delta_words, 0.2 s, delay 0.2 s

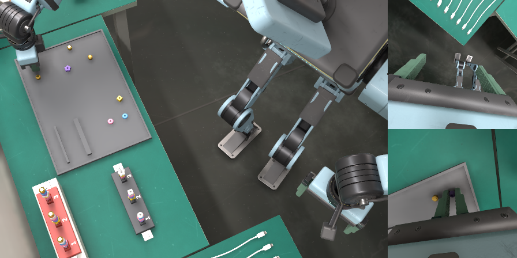R -385 1278 729, 0 100 0, -26 0 96, 13. L 314 1044 268, 0 100 0, -77 0 64, 110. Base. Camera 2099, 4 92 39, 100 -4 0

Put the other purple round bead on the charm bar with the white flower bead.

R right 23 up 39 near 29 tipaway 0 close 3 L right 0 B500500500
